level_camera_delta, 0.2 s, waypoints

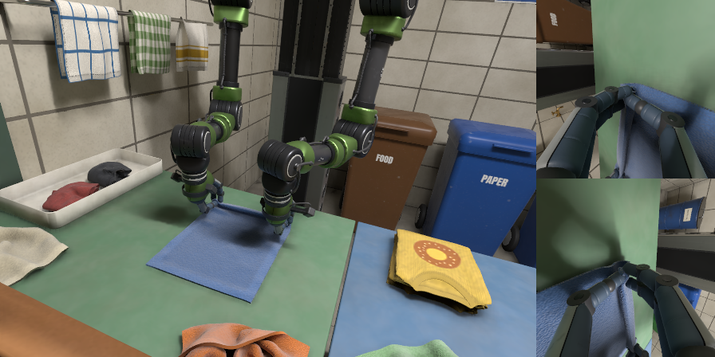R -116 440 760, 26 71 65, 26 -70 66, 0, tips 0 -9 146, 12 5 147, -12 6 148. L 84 441 686, 25 71 65, -26 70 -66, 0, tips 0 7 144, 12 0 145, -12 -7 148. Base. Camera 1273, 4 43 90, 100 -8 0

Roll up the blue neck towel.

R494501487504500499500t500512494i500490495m500489495 L495501487504500498500t500493497i500504498m500511495 B500500500
